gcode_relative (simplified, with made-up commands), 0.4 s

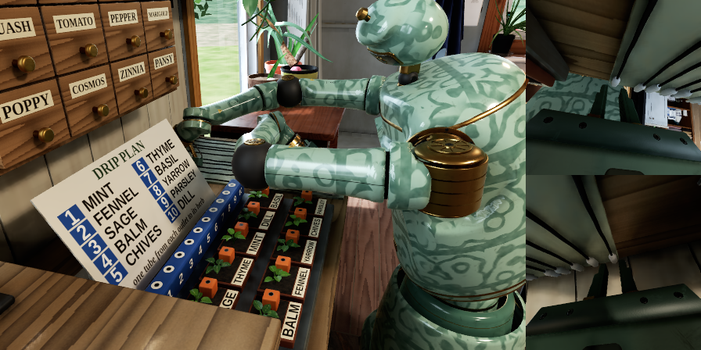R 852 -137 8, 73 -5 -69, 8 100 1, 21. L 338 -95 11, -74 5 -67, -8 -100 1, 21. Base. Camera 341 793 463, 17 -88 -44, -98 -19 -1

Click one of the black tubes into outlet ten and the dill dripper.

T1 G91 G1 X1.7 Y1.0 Z-13.4
T2 G91 G1 X0.0 Y0.2 Z-16.9
